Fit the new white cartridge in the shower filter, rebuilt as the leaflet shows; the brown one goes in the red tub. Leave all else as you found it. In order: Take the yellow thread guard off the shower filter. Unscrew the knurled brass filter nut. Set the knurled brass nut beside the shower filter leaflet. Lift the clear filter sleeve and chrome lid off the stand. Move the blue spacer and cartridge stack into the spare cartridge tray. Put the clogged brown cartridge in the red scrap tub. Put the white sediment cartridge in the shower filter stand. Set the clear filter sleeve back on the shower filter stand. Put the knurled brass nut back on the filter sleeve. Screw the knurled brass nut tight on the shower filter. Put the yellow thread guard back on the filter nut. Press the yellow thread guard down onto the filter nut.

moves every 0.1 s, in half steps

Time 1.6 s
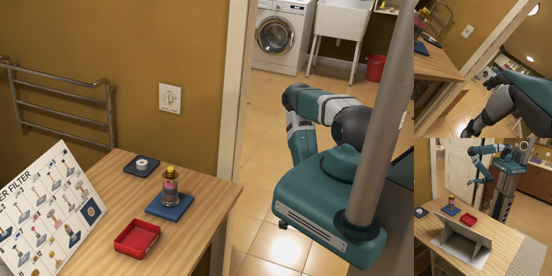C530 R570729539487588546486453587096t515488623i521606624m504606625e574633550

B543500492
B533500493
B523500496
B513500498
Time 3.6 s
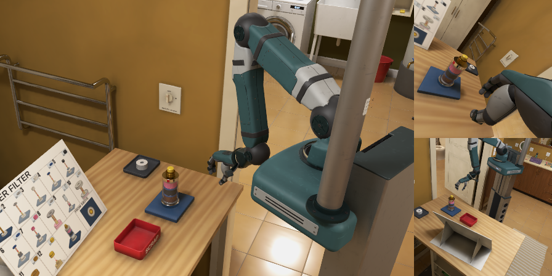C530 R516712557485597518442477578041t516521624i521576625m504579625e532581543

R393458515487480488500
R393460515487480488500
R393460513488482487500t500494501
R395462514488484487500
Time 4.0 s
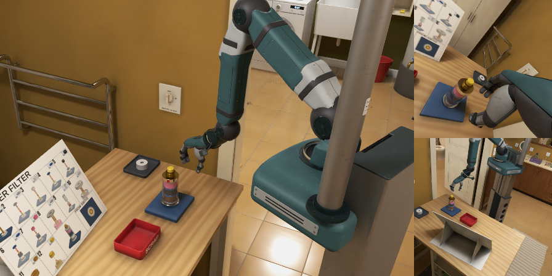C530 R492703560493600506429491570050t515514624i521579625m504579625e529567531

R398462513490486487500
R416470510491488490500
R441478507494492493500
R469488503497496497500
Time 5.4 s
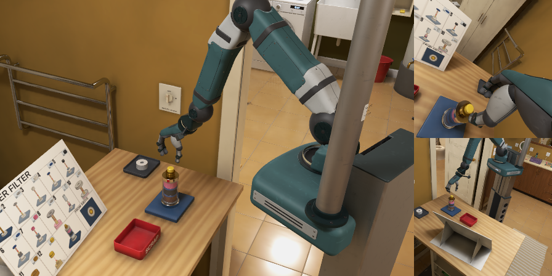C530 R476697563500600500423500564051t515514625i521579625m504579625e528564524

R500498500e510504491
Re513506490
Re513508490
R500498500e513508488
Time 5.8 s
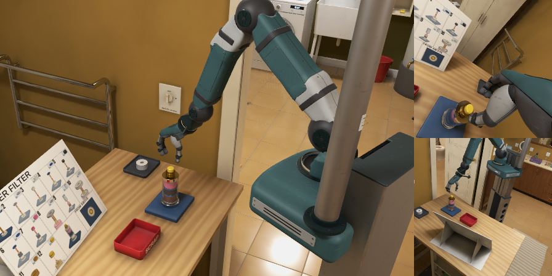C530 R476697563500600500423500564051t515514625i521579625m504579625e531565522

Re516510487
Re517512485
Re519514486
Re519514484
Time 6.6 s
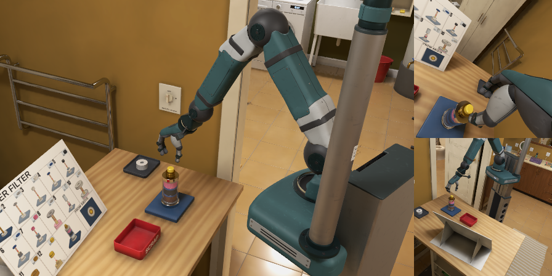C530 R476697562500600500423500564051t515514625i521579625m504579625e539571515

Re523522481
Re523522481
Re523522481
Re522524483
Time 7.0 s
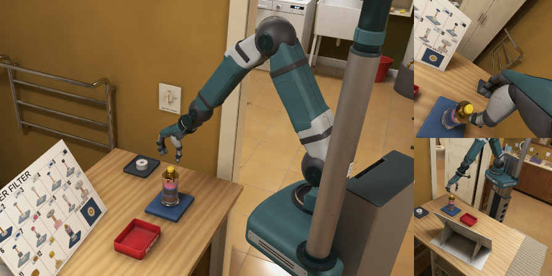C530 R476697562500600500423500564051t515514625i521579625m504579625e543576511

Re522524483
Re520524482
Re520526482
Re520528482
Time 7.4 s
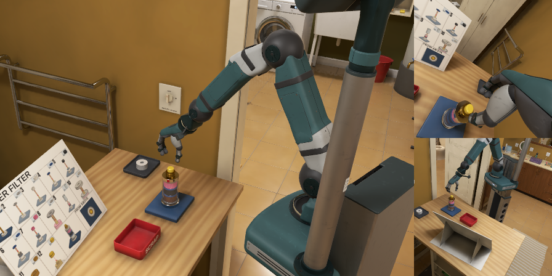C530 R476696562500600500423500564051t515514625i521579625m504579625e548581507

Re520530482
Re520530482
Re519530484
Re519530484
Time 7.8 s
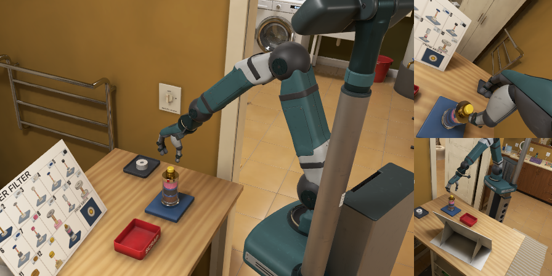C530 R476696562500600500423500564051t515514625i521579625m504579625e552588503

Re519532486
Re519532486
Re517532485
Re516534487
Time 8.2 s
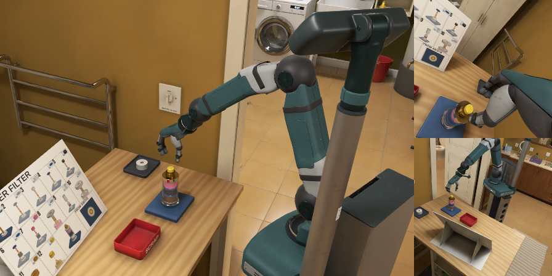C530 R476696562500600500423500564051t515514625i521579625m504579625e556594500

Re516534487
Re513532488
Re512528492
R500502500e509524493
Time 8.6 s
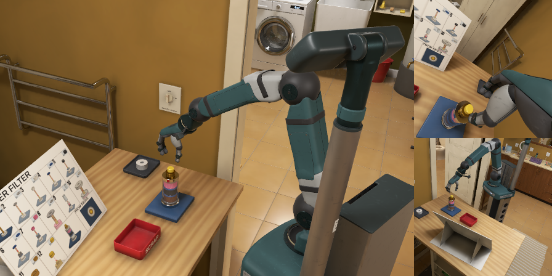C530 R476696563500600500423500564051t515514625i521579625m504579625e560601497

Re507520494
Re506518496
Re506516496
hold
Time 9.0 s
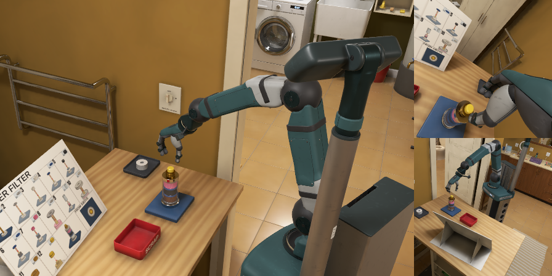C530 R476697562500600500423500564051t515514625i521579625m504579625e561605496

Re503510497
hold
hold
hold
hold
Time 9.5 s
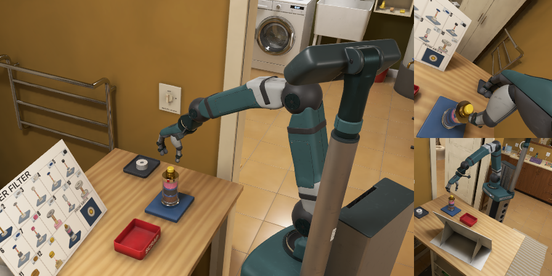C530 R476697562500600500423500564051t515514625i521579625m504579625e561606496

R500518504t500506500i500495500m500496500
R501534509500502500500
R501546509t500506500i500495500m500496500
R501548507t500501500i500499500m500499500
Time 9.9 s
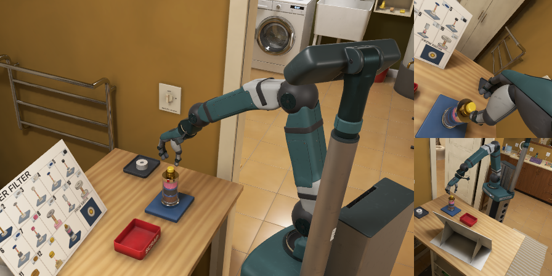C530 R476703564500600500424500565041t515519625i521575625m504575625e559607498

R501544503t501511498i500493499m500497500
R502538501t500502500i500498500
R500522500t501513497i500492498m500496499
Rt500496501i500501501m500499501
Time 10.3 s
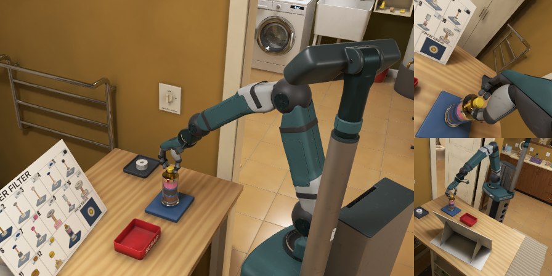C530 R476710564500600500424500565032t515525624i521571625m504572625e556609501

R500500500m500500501
Ri500504501
Rt500505500i500494500m500494500
Rt500511500i500491500m500488500
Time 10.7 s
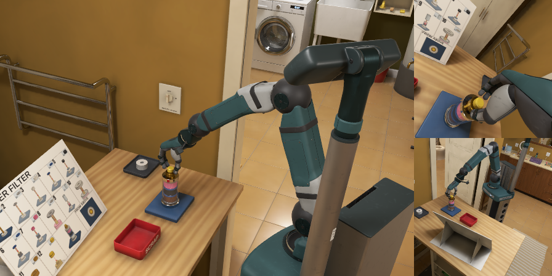C530 R476710564500600500424500565034t515523625i521571626m504571626e556609501

Rt500504499i500497499m500499499
Rt500509498i500494499m500497499
Rt501513496i500492497m500498498
Rt501517495i499490497m500494498
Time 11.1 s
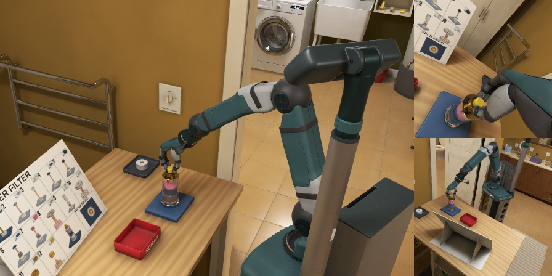C530 R476710564500600500424500565019t515530624i521563625m504565625e556609501

hold
Ri499492498
hold
Rm500499500
hold
Rt502515496
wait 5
R499498504
R499496504
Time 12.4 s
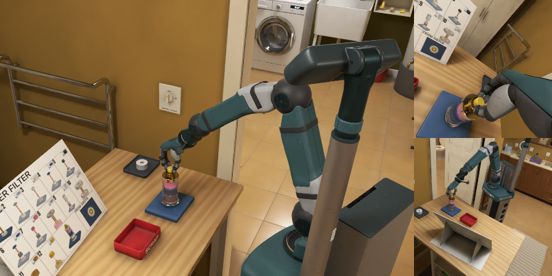C530 R476710564500600500424500565016t515531624i521563625m504562624e556609500

R499494504
hold
R499494502
hold
R499492504
R499490504
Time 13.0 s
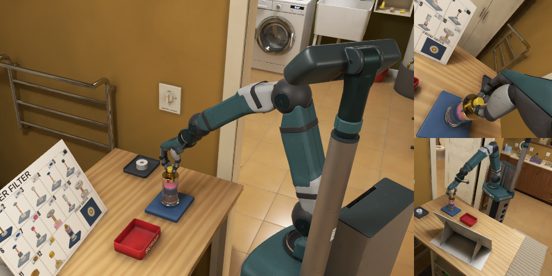C530 R476710564500600500424500565016t515531624i521563625m504562624e556609500

R499480504
R502470505500502500500t503516495i500489497m500496499
R521478517500506500500t502513496i500490497m500497499
R541492532500510500500t502510498i500491498m500498500
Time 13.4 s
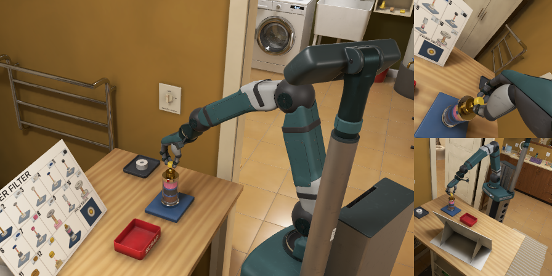C530 R477706566500600500425500566015t515533624i521563625m504562624e559608499

R559518545500516500500
R569540553500518500500t501510497
R571558554500520500500t501511496i499491497m500497499
R569566553500518500500t502513496i499490497
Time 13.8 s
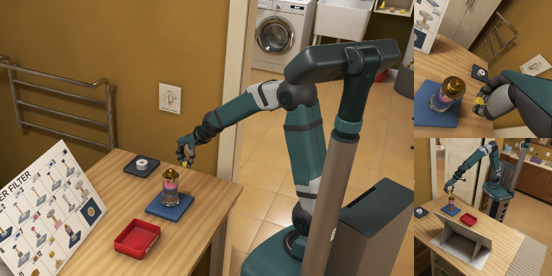C530 R491713575500600500434500575016t515532624i522563626m504562624e560608503

R564576549501516498500t502514495i499489496m500496498
R556584544501514498500t502515495i499488496
R544592535500512500500
R535596525500510500500m501497499
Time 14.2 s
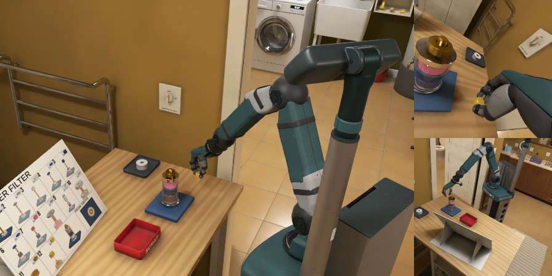C530 R502730584500600499443501582015t516532624i521563625m504561624e556613514

R524594516
R513584510
R505562504
R502538501
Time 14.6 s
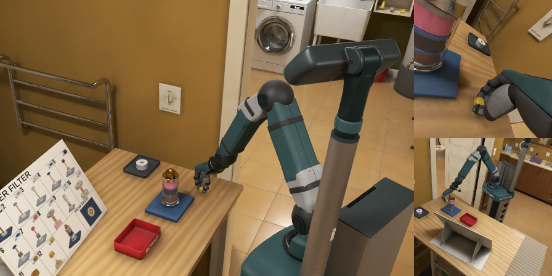C530 R505748586500600499445501583015t516532624i521563625m504561624e550621524

R503516499
hold
R500504500500500500500
hold
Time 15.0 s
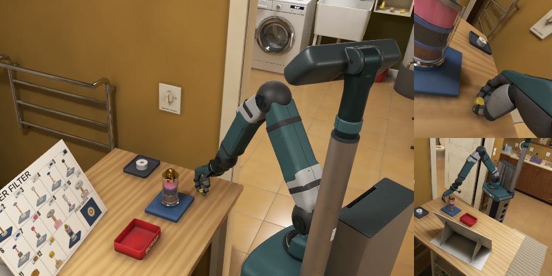C530 R505750586500600500445500583015t516532624i521563625m504561624e550622526

R500500500
hold
hold
hold
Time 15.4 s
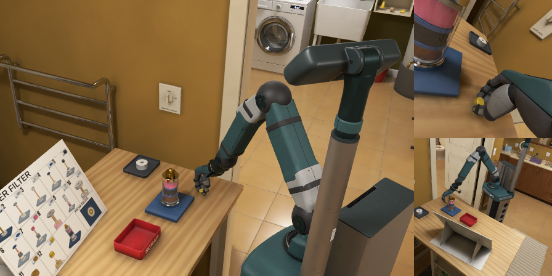C530 R505750586500600500445500583015t516532624i521563625m504561624e550622525

Rt501513496i499490497
Rt500505499i500496499m500499500
R500502500t500499500i500501500m500501500
Rt500497500i500503500m500503500
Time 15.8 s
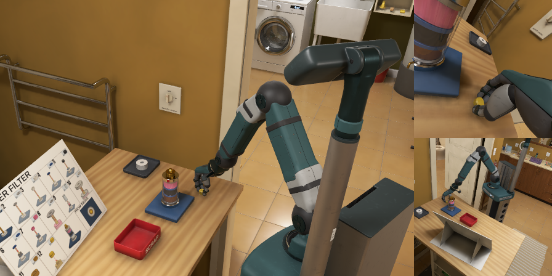C530 R505750586500600500445500583017t515531624i521564625m504562624e550622525

Rt500496500i500505500m500505500
Rt500485500i500515500m500516501
Rt500470499i500530499m500526501
Rt500459497i499539497m500525501
